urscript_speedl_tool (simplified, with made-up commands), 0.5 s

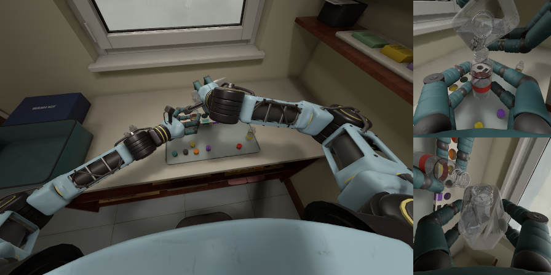R -5 326 400, -22 54 81, -36 -82 45, 50, tips 19 -33 131, 19 33 131, -19 33 131, -19 -33 131. L -49 397 362, 64 24 73, 75 0 -66, 25, tips 18 20 130, 19 -22 130, -19 -22 131, -19 20 131. Base. Head -8 56. Camera 603, 0 83 56, 100 0 0

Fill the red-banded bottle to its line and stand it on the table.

right: speedl(in_tool([0.000, 0.000, 0.000, 0.00, 0.00, 0.00]), a=5)
right: rq_move(175)
right: set_thumb([0.000, 0.000, 0.000])
right: set_index([0.000, 0.000, 0.000])
right: set_middle([0.000, 0.000, 0.000])
right: set_ring([0.000, 0.000, 0.000])
left: speedl(in_tool([0.000, 0.000, 0.000, 0.00, 0.00, 0.00]), a=5)
left: rq_move(231)
left: set_thumb([0.000, 0.000, 0.000])
left: set_index([0.000, 0.000, 0.000])
left: set_middle([0.000, 0.000, 0.000])
left: set_ring([0.000, 0.000, 0.000])
set_base([0.000, 0.000, 0.000])
set_head([0.00, 0.00])
